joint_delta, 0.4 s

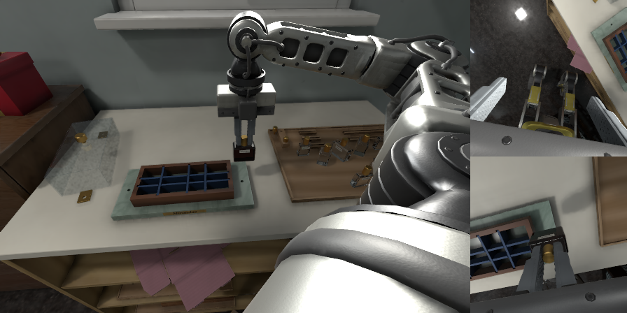R joints 88 81 -78 121 -85 99 82, 346 -346 142, 0 -1 -100, -67 -75 0, 15. L joints 148 26 -111 91 140 -98 59, 360 99 379, 0 0 -100, 0 -100 0, 110. Torso joints 297. Base. Head -46 42. Camera 98 -60 427, 52 -53 -67, -72 -70 0

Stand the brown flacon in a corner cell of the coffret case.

R512374458432477473540485 L501500498502501502500500 T501 B500500500 E500500
